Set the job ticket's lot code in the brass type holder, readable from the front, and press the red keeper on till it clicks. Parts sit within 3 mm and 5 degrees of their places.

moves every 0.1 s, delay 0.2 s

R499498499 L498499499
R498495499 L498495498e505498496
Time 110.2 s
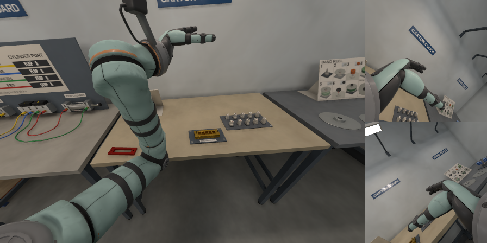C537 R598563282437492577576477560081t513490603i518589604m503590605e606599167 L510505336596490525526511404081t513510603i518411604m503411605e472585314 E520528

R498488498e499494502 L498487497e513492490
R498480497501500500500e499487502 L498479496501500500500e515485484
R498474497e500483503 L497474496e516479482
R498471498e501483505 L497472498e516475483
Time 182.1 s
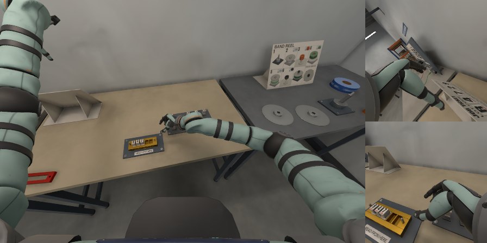C551 R477624344432572487480499598026t513513604i513566605m505537562e580590298 L356553379471594519595531494081t513510603i518411604m503411605e402551302 E500547

R528506519
R518509511500499499500
R509512505
R503509501
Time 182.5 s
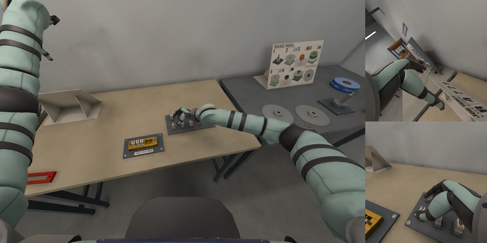C551 R492626355431571486480500598026t513513604i513566605m505537562e589582299 L356553379471594519595531494081t513510603i518411604m503411605e402551302 E500547

R501506499
R500503498
hold
hold
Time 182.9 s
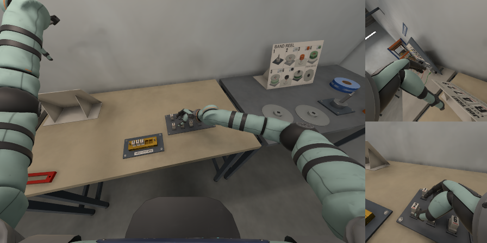C551 R494630357432572485479500598026t513513604i513566605m505537562e588582299 L356553379471594519595531494081t513510603i518411604m503411605e402551302 E500547

hold
R497502498t500505500i500495500
R493506497
R491508496t500505500i500495500
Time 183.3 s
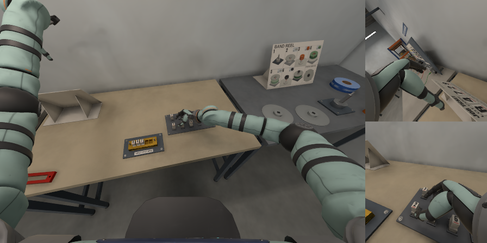C551 R494631357432572485479500598025t513513604i513566605m505537562e588582299 L356553379471594519595531494081t513510603i518411604m503411605e402551302 E500547

R491509496t500504500i500495500
R494507497500501500500t500504500i500495500
R496503497t500504500i500495500
R498501498t500504500i500495500
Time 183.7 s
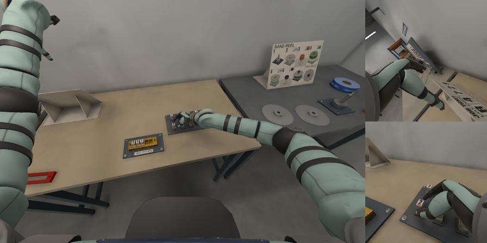C551 R490635356432572485479500598016t513519605i513559605m505537562e585586299 L356553379471594519595531494081t513510603i518411604m503411605e402551302 E500547

Rt500504500i500495500
R501498499t499504500i500494500
Rt499504500i500494500
Rt500501499i500498499
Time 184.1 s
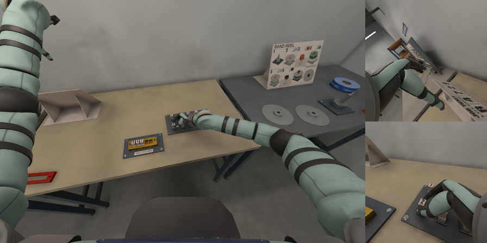C551 R489636356432572486480500598009t513523605i513553606m505537562e583587298 L356553379471594519595531494081t513510603i518411604m503411605e402551302 E500547

R501497498t501505498i501495498m500500499
R501489498t501510497i501491497m500500497
R500480499t501512497i502490497
R499474497m500500497
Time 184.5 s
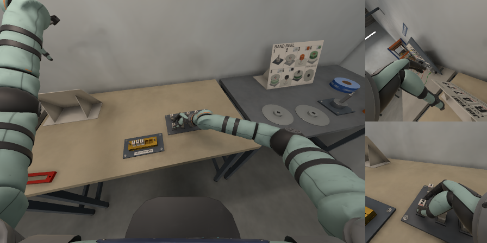C551 R489635356432572486480500598007t513524604i513551605m505537562e584587298 L356553379471594519595531494081t513510603i518411604m503411605e402551302 E500547

R496471495i502490496m500500497
R488474489i501489496
R480481482m500500497
R471488475e485507502
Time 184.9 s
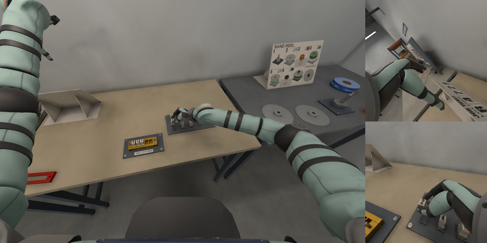C551 R487624355432572486480500598006t513525604i514551605m505537558e585584300 L356553379471594519595531494081t513510603i518411604m503411605e402551302 E500547

R464494470
R461497468m500500498
R462498468
R465502470
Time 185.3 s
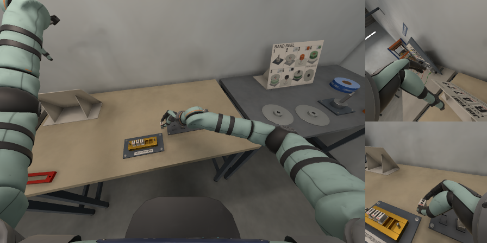C551 R473621344432572486480500598006t513525604i513551605m505537556e579587300 L356553379471594519595531494081t513510603i518411604m503411605e402551302 E500547

R470506474m500501498
R479511481
R488516488
R495515494
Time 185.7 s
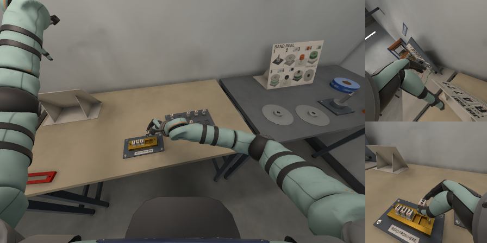C551 R459623332432572486480500598007t513525604i513551605m506538553e567595298 L356553379471594519595531494081t513510603i518411604m503411605e402551302 E500547

R500511498e498503499
R501505499e500499501
hold
hold
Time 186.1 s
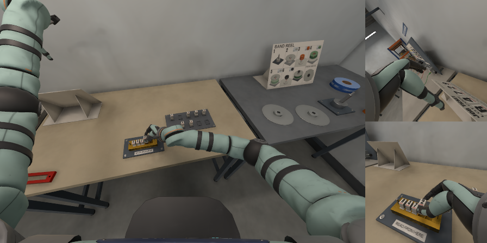C551 R456629330432572486479500598007t513525604i513551605m506538553e563599295 L356552379471594519595531494081t513510603i518411604m503411605e402551302 E500547

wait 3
R502499499
R502499500
hold
hold
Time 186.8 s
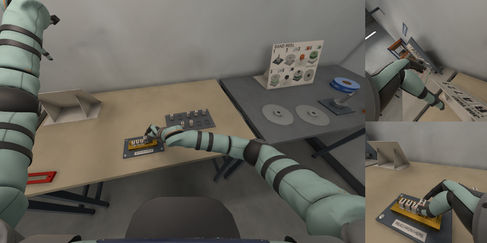C551 R456629330432572486480500598007t513525604i513551605m506538553e564599295 L356553379471594519595531494081t513510603i518411604m503411605e402551302 E500547

hold
R501499498
R500500498500501500500
R500502498500502499500
R501503498
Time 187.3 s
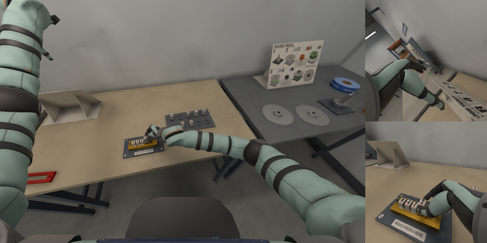C551 R456630330432572486480500598007t513525604i513551605m506538553e564599295 L356553379471594519595531494081t513510603i518411604m503411605e402551302 E500547

R501503498
R500504499
R500504499
R501503499
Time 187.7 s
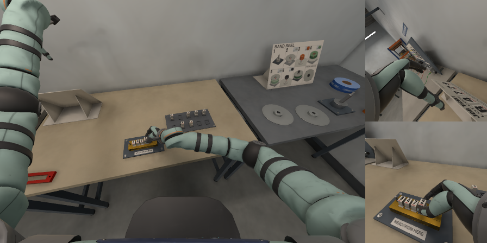C551 R456632330433573487481500598007t513525604i513551605m506538553e563600294 L356553379471594519595531494081t513510603i518411604m503411605e402551302 E500547

R502504499
R501504499
R501502499
hold
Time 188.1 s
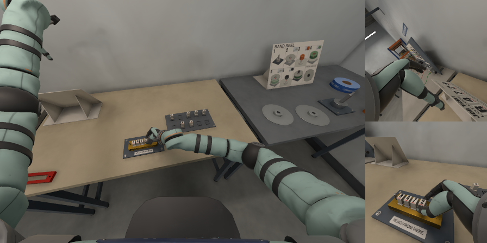C551 R456634330433573487481500598007t513525604i513551605m506538553e562601294 L356553379471594519595531494081t513510603i518411604m503411605e402551302 E500547

hold
R501499499t502510497i502491497
R501500499t501504499i501496499
Rt499500500i500501500
Rt499499500
Rt499498500i499501500
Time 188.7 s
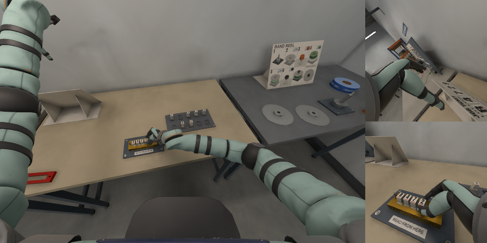C551 R456635330433573487481500598007t514525604i514551605m506538553e562602293 L356553379471594519595531494081t513510603i518411604m503411605e402551302 E500547

R501497499t500498500i500502500
R505490500t500496500i500504500
R510482501t500491500i500511500m500498503
R514478503t500491500i500511500m500499503
R519478508m500499507
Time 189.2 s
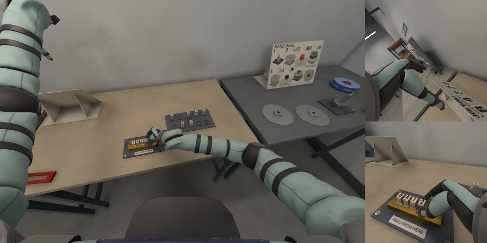C551 R457633330433573487481500598012t513522604i513554605m506538553e563601294 L356553379471594519595531494081t513510603i518411604m503411605e402551302 E500547

R526482516i500504500m500499506e523480511
R533488524500499501500m500500505
R537492529m500500503
R538496532
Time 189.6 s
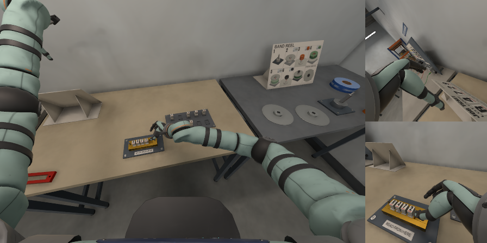C551 R465625335433573487481500598025t513513604i513565605m506536559e571595297 L356553379471594519595531494081t513510603i518411604m503411605e402551302 E500547

R538498533
R538498532500499500500
R538499532
R538498533
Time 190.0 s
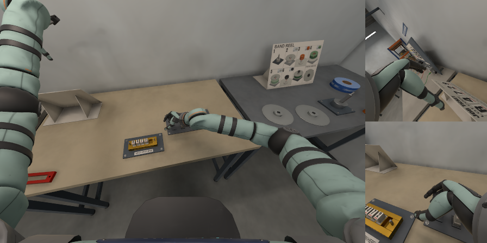C551 R481624349432572486481500598026t513513604i513566605m506536562e583586299 L356553379471594519595531494081t513510603i518411604m503411605e402551302 E500547

R538498533
R537498532
R536498531
R533500527
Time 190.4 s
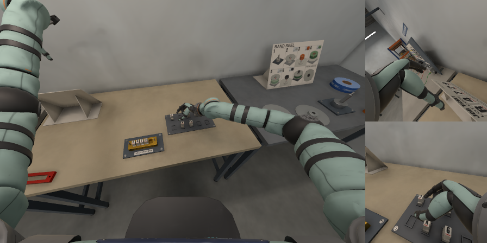C551 R498624363432572486480500598026t513513604i513566605m506536562e589574302 L356553379471594519595531494081t513510603i518411604m503411605e402551302 E500547

R527504522
R520507516
R512510509
R505511503501500500500
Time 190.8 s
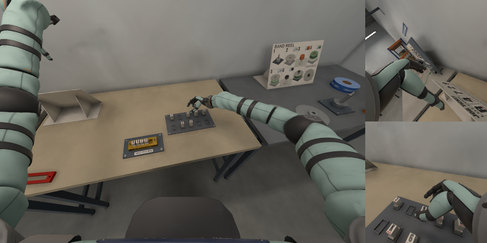C551 R512625376432572486480501598026t513513604i513566605m506536562e589576301 L356552379471594519595531494081t513510603i518411604m503411605e402551302 E500547

R501508500
R500505498
R501502498500500500500
hold
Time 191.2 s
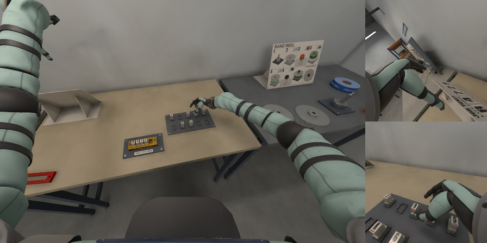C551 R515629379432572486479500598026t513513604i513566605m506536562e586581300 L356553379471594519595531494081t513510603i518411604m503411605e402551302 E500547

hold
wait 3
R500498498
hold
R500498498
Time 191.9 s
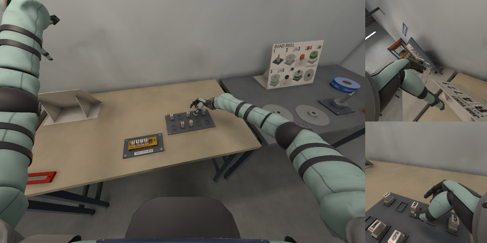C551 R515630379432572486479500598026t513513604i513566605m506536562e586582300 L356553379471594519595531494081t513510603i518411604m503411605e402551302 E500547

hold
hold
R497502498t500503500i500497500
R493506497t500505500i500495500
R491508496i500495500
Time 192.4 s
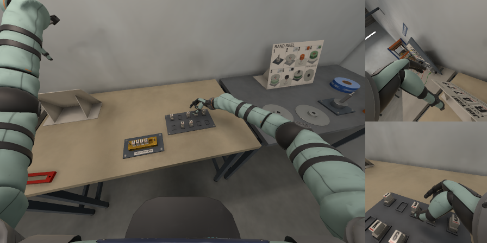C551 R515630379432572486479500598026t513513604i513566605m506536562e586582300 L356553379471594519595531494081t513510603i518411604m503411605e402551302 E500547

R490508496t500505500i500495500
R493506497t500504500i500495500
R496503497t500504500i500495500
R498500498t500504500i500495500
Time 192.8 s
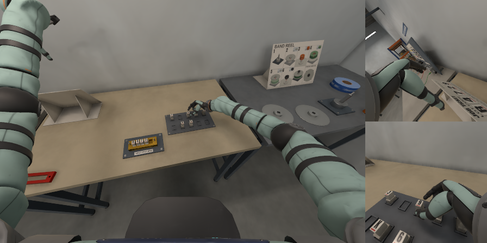C551 R512634378432572486479500598019t513517604i513561605m506536562e583584300 L356553379471594519595531494081t513510603i518411604m503411605e402551302 E500547

Rt500504500i500495500
R501498499t499504500i500495500
Rt499504500i500495500
Rt500504500i501494500
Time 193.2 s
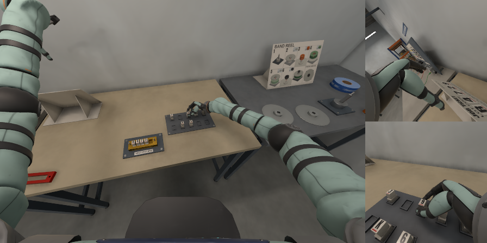C551 R510636378432572486479500598011t513522605i513554606m506536562e581585300 L356553379471594519595531494081t513510603i518411604m503411605e402551302 E500547

R501497498t500503499i500496499
R501489498t501507498i501493497m500500498
R500479498t501511496i502489495m500500497
R499472496i502490496
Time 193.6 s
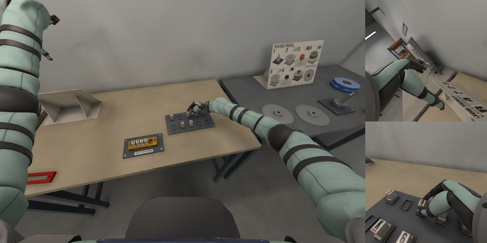C551 R510636378432572486479500598007t513524605i513551606m506536562e581585300 L356553379471594519595531494081t513510603i518411604m503411605e402551302 E500547

R496470494t501512497i502489497m500500497e509478506
R488474487m500500497e507476506
R479481478t501511497e504476506
R471488470i501489496m500500497
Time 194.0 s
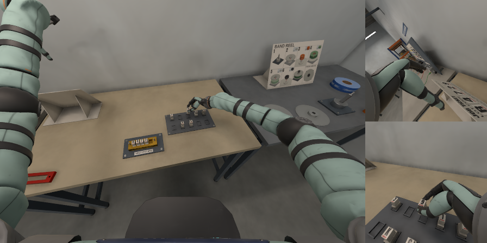C551 R509625377432572486480500598006t513525604i514550605m506536559e586577302 L356552379471594519595531494081t513510603i518411604m503411605e402551302 E500547

R465494463
R463498460
R462499460m500500498
R462498461
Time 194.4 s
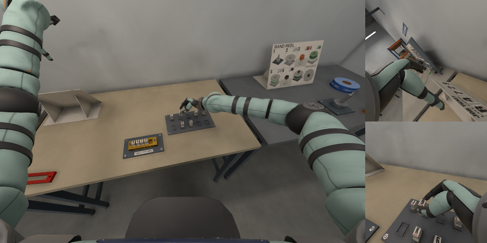C551 R499621368432572486479500598006t513525604i513550606m506536556e587567305 L356553379471594519595531494081t513510603i518411604m503411605e402551302 E500547

R464498462
R464498463m500501499
R464499463
R467502466
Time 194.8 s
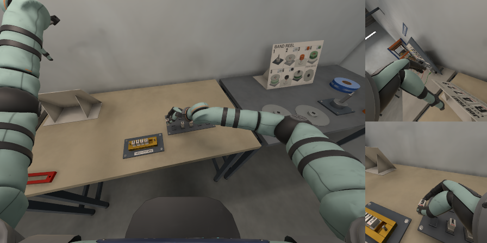C551 R480620349432572486479500598006t513525604i513550605m506536554e582579303 L356553379471594519595531494081t513510603i518411604m503411605e402551302 E500547

R471505470
R479511477
R488516486
R495515493
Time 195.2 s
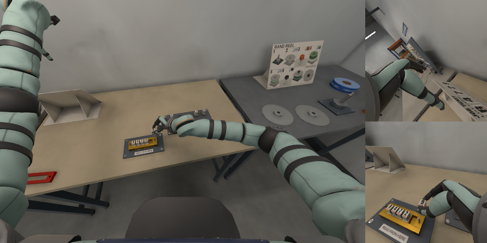C551 R465622335432572486479500598007t513525604i513550605m506537553e572589301 L356553379471594519595531494081t513510603i518411604m503411605e402551302 E500547

R499512497
R501506499
hold
hold
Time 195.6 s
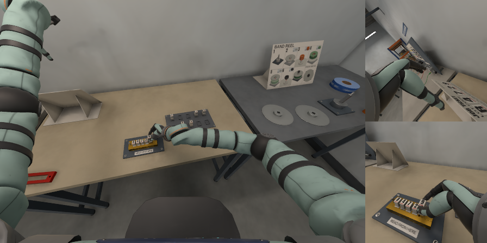C551 R461629331432572486479500598007t513525604i513550605m506537553e569595298 L356553379471594519595531494081t513510603i518411604m503411605e402551302 E500547

R501499499
R501500499501501501500
R500501499501502501500
R500502499
R501503499500501500500
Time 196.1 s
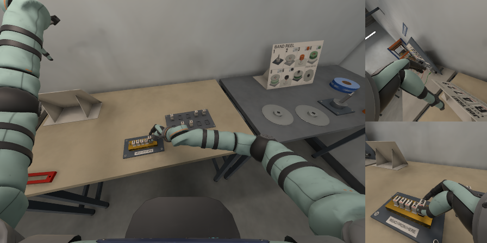C551 R461630331432572486480500598007t513525604i513550605m506537553e569596297 L356553379471594519595531494081t513510603i518411604m503411605e402551302 E500547

R501504499e499499501
R501504499
R501504500
R501504499
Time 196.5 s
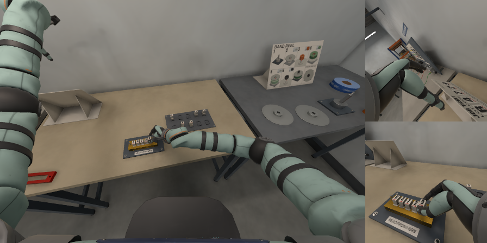C551 R461632331431572488482499598007t513525604i513550605m506537553e568597297 L356553379471594519595531494081t513510603i518411604m503411605e402551302 E500547

R501504499
R501503499
hold
hold
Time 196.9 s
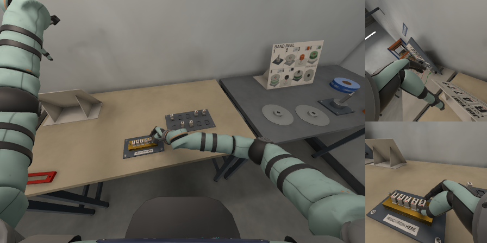C551 R461634331431572488482499598007t513525604i513550605m506537553e568598296 L356553379471594519595531494081t513510603i518411604m503411605e402551302 E500547

R501500499t501509498i501491497
Rt501504499i501496499
Rt500499500i500501500
Ri500501500
Rt499498500i499502500
R501496499t500498500i500502500
R501488498t500495500i500505500
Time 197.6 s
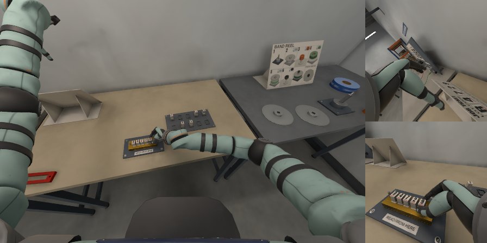C551 R461635331431572488482499598009t513523604i513552606m506537553e567598296 L356553379471594519595531494081t513510603i518411604m503411605e402551302 E500547

R501480498t500490500i500511500m500499504
R501470499t500486500i500515500m500500505
R501464499t500483500i500517500m499500506
R501469499t500484500i500516500m499500505e501482512
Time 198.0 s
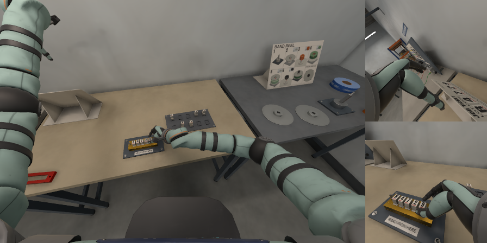C551 R461630331431572488482499598016t513518604i513558606m506537554e568597297 L356553379471594519595531494081t513510603i518411604m503411605e402551302 E500547

R501477499t500491500m500500504
R501487499
hold
Rm500500501
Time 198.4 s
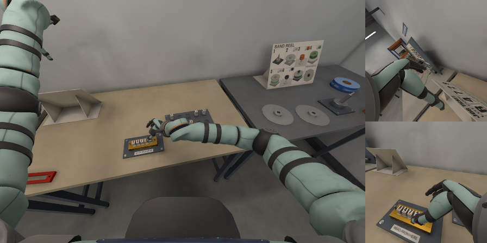C551 R461618331431572488482499598044t513500605i513577606m505537561e569590301 L356553379471594519595531494081t513510603i518411604m503411605e402551302 E500547

R501499499
hold
hold
R501499499
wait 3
B500503503
B500510513
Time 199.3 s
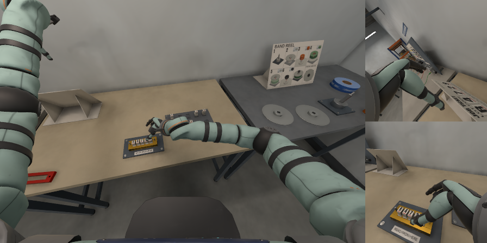C551 R461617331431572488482499598046t513500605i513579606m505537562e569589301 L356552379471594519595531494081t513510603i518411604m503411605e402551302 E500547

B499521528
B498532542
B497541553
B496548562
